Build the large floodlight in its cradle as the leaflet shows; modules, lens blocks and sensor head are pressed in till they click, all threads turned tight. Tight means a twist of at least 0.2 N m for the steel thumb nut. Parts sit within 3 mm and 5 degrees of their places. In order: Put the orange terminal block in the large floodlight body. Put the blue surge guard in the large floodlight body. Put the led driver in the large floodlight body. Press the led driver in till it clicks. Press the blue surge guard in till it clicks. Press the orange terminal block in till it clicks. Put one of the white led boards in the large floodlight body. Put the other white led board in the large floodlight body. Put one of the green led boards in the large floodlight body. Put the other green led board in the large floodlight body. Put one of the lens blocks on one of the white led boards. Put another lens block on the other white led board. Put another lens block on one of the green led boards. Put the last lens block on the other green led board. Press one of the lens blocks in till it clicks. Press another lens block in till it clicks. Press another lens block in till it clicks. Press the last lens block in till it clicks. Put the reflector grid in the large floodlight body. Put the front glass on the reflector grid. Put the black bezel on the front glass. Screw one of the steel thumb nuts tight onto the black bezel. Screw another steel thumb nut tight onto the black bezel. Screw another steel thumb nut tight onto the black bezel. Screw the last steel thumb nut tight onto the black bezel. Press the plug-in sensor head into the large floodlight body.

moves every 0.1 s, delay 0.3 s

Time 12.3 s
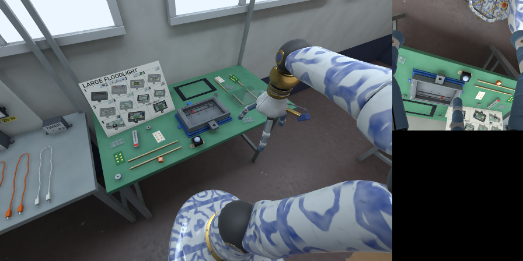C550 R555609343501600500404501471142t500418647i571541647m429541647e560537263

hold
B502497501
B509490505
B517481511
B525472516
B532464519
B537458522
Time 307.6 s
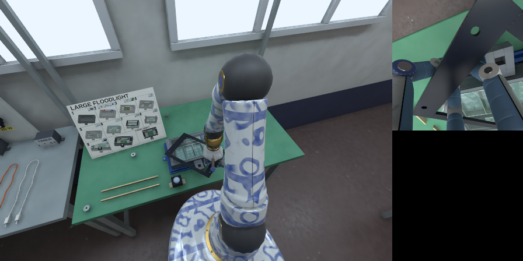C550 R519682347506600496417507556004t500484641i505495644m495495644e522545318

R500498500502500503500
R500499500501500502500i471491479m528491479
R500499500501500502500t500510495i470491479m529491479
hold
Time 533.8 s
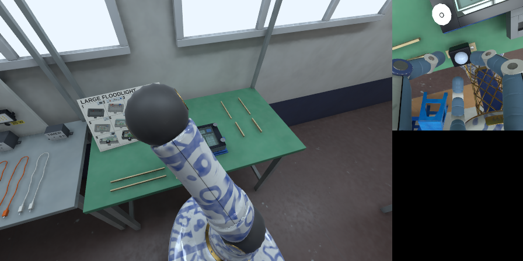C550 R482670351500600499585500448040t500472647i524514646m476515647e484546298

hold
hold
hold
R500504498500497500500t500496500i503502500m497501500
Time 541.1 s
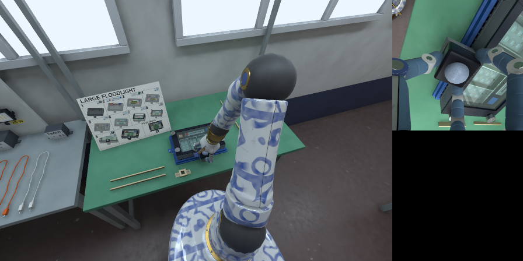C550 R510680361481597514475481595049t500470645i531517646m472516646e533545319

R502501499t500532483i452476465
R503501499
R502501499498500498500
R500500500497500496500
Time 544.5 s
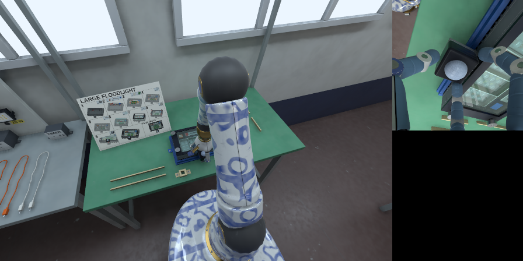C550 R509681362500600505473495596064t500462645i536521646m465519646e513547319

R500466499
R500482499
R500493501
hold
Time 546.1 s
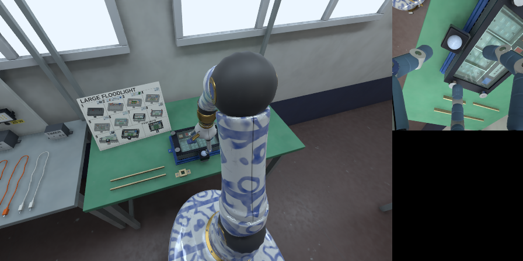C550 R509659362499600506473495596075t500454647i539523646m461523647e517537303

hold
hold
hold
hold
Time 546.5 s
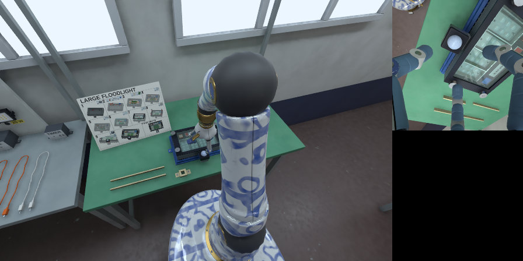C550 R509659362499600506473495596075t500454647i539523646m461523647e517537303

done
